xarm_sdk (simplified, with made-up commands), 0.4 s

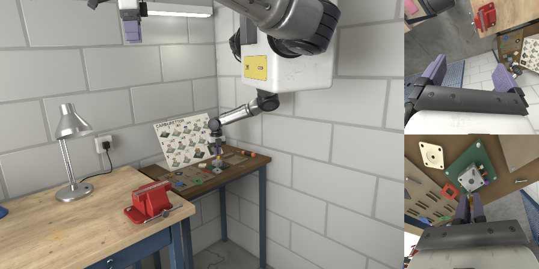R 103 -610 90, 1 0 -100, -100 -9 -1, 10. L 448 -30 691, 0 0 -100, 0 -100 0, 94. Base. Camera 385 841 618, -13 -95 -27, -99 16 -6
right.set_servo_cartesian([103.2, -610.2, 89.9, -179.6, 0.0, -85.0])
right.set_gripper_position(94)
left.set_servo_cartesian([447.7, -30.2, 690.7, 180.0, 0.0, 0.0])
left.set_gripper_position(850)
base.move(0.0, 0.0, 0.0)

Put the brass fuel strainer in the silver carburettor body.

right.set_servo_cartesian([102.3, -629.4, 76.3, -179.6, 0.0, -89.8])
right.set_gripper_position(72)
left.set_servo_cartesian([447.7, -30.0, 690.7, 180.0, 0.0, 0.0])
base.move(0.2, 0.1, 0.0)
